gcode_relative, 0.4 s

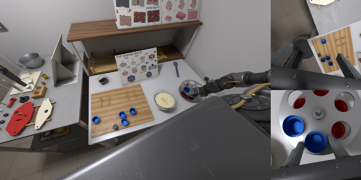R 286 -677 854, 32 -13 -94, -38 -93 0, 63. L 460 300 1242, 0 0 -100, 72 -69 0, 110. Base. Head -26 54. Camera 116 -32 1511, 53 -25 -81, -43 -90 0

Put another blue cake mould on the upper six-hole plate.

T1 G91 G1 X2.9 Y6.2 Z21.1 A0.0 B0.0 C1.0 S63.1
